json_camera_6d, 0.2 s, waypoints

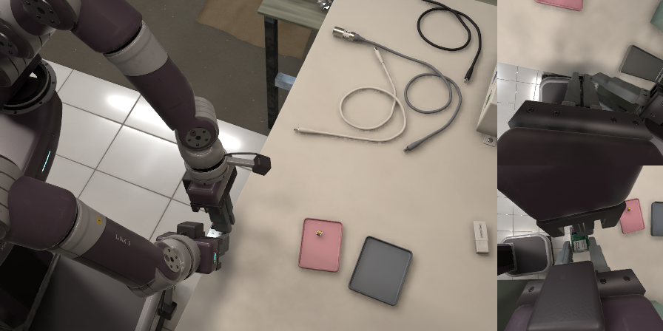R -63 131 1094, 32 -6 95, 95 9 -31, 34. L -42 98 1107, 17 72 67, -28 69 -67, 8. Camera 1123, -5 -47 -88
{"right": {"position": [-0.063, 0.131, 1.094], "rotation": [0.065, -0.994, -0.084, 0.946, 0.088, -0.313], "gripper": 0.034}, "left": {"position": [-0.042, 0.098, 1.107], "rotation": [0.944, 0.077, -0.321, -0.283, 0.688, -0.668], "gripper": 0.008}}

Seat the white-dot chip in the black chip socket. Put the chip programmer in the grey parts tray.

{"right": {"position": [-0.064, 0.131, 1.094], "rotation": [0.060, -0.994, -0.090, 0.946, 0.085, -0.314], "gripper": 0.024}, "left": {"position": [-0.044, 0.098, 1.107], "rotation": [0.944, 0.075, -0.320, -0.284, 0.679, -0.677], "gripper": 0.018}}
